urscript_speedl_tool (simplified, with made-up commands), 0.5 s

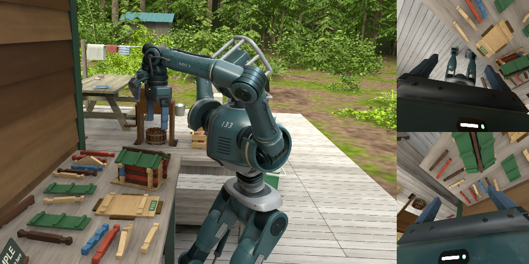R -241 299 1599, -15 97 18, -47 9 -88, 110. L -124 290 1076, 0 100 0, -47 0 88, 110. Base. Camera 722, 1 29 96, 100 -4 0

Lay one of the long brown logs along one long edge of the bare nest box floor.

right: speedl(in_tool([-0.023, -0.196, 0.133, 0.07, 0.06, 1.03]), a=5)
right: rq_move(0)
left: speedl(in_tool([0.000, 0.000, 0.000, 0.00, 0.00, 0.00]), a=5)
left: rq_move(0)
set_base([0.000, 0.000, 0.000])
